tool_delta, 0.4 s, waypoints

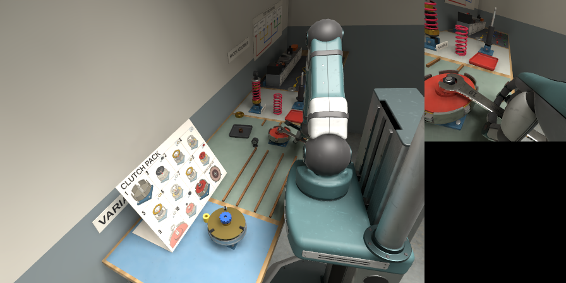R 307 766 995, -31 90 31, 66 -3 75, 6, tips 19 32 106, 19 61 107, 6 45 63. Base. Camera 809, -8 59 81, 99 13 0

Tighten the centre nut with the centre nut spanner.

R500492500500501500494t500509495i502489494m500500501 B500500500
